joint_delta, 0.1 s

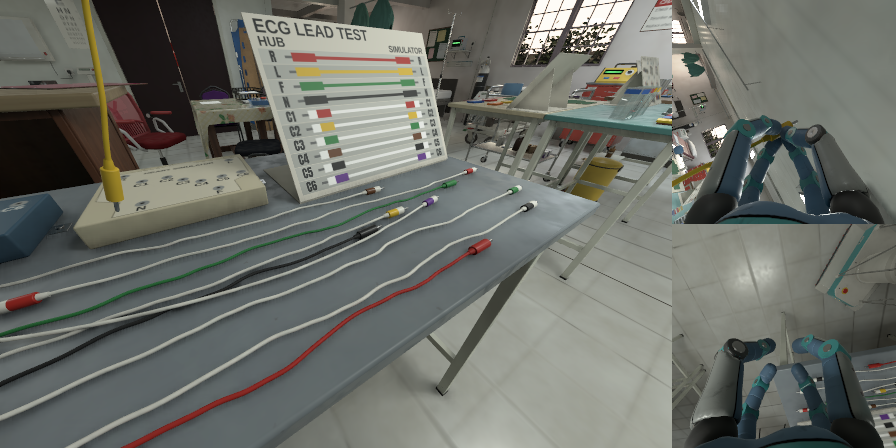R joints 75 96 -68 109 104 -88 -41, 396 -446 1020, -1 1 -100, 31 95 0, 29, tips 0 -22 123, 21 0 123, 0 21 123, -21 0 123. L joints 151 60 -83 109 25 -81 -51, 367 102 1638, 78 -2 63, -47 65 59, 2, tips 0 4 121, 13 0 121, 0 -12 121, -5 0 122. Torso joints 431. Base. Head 8 34. Camera 164 12 1041, 82 11 -56, 14 -99 0

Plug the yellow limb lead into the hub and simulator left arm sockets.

R500500500500500500500499t500500499i500500500m500500500r500500500 L500500500500500500500498t500483487i474500482m500525482r527500477 B500500500
